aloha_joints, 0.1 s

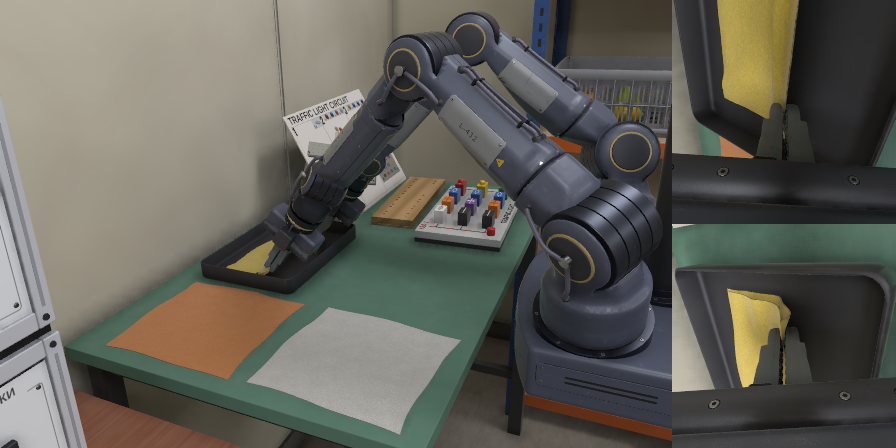R joints -19 57 -22 86 -33 8 127, 664 -146 33, 57 1 -82, -82 0 -57, 3. L joints -30 64 -22 80 -43 14 -32, 665 45 32, 58 0 -81, -81 0 -58, 2. Torso joints 494. Base. Camera 35 970 550, 43 -83 -37, -89 -45 -4
[-0.515, 1.113, -0.384, 1.392, -0.759, 0.252, -0.559, 0.02, -0.336, 0.996, -0.390, 1.497, -0.579, 0.132, 2.219, 0.02, 0.494, 0.000, 0.000, 0.000]

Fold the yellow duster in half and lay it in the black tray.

[-0.498, 1.107, -0.367, 1.392, -0.758, 0.258, -0.573, 0.14, -0.355, 1.001, -0.415, 1.502, -0.574, 0.126, 2.234, 0.13, 0.494, 0.000, 0.000, 0.000]
